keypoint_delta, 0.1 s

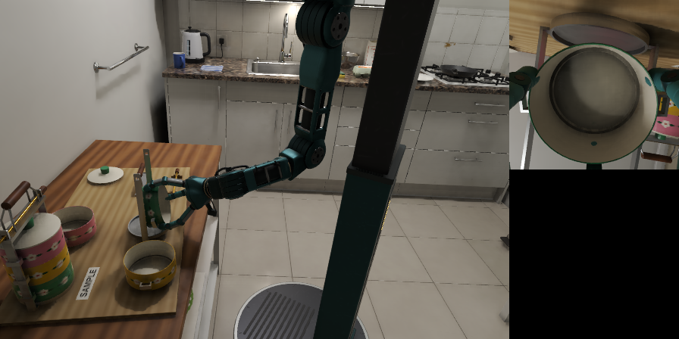R -239 557 803, -93 38 -2, -11 -32 -94, 115, tips 0 -69 153, 57 33 153, -55 32 154. Base. Camera 652, 2 48 88, 100 -5 0

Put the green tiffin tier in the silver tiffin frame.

R510482501498495486501505514t500511501i479488500m516491500 B500500500
